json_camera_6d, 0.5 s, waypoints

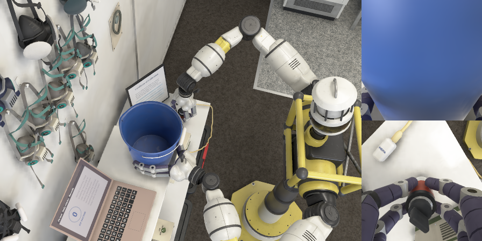R 14 -40 2427, -6 52 85, 61 69 -38, 14, tips 30 -20 233, 29 20 233, -29 27 233, -29 -29 234. L -136 138 1852, -81 -45 36, 58 -68 45, 202, tips 29 126 227, 29 -118 231, -29 -111 237, -29 119 232. Camera 2128, 6 -52 -85
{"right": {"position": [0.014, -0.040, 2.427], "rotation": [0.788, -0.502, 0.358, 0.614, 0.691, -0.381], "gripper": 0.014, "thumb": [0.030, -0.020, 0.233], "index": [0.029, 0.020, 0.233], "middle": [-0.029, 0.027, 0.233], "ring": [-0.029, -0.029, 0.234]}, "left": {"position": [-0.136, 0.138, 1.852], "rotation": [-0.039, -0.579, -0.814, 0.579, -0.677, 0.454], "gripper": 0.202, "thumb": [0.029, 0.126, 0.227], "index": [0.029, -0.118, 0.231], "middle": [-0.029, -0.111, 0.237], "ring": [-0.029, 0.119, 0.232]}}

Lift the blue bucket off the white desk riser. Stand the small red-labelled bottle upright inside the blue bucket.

{"right": {"position": [0.015, -0.050, 2.411], "rotation": [0.788, -0.501, 0.358, 0.613, 0.692, -0.382], "gripper": 0.000, "thumb": [0.029, -0.005, 0.227], "index": [0.029, -0.004, 0.223], "middle": [-0.029, 0.000, 0.223], "ring": [-0.029, 0.000, 0.223]}, "left": {"position": [-0.131, 0.129, 1.841], "rotation": [-0.036, -0.580, -0.814, 0.593, -0.668, 0.450], "gripper": 0.202, "thumb": [0.029, 0.109, 0.233], "index": [0.029, -0.088, 0.239], "middle": [-0.029, -0.075, 0.244], "ring": [-0.029, 0.083, 0.241]}}
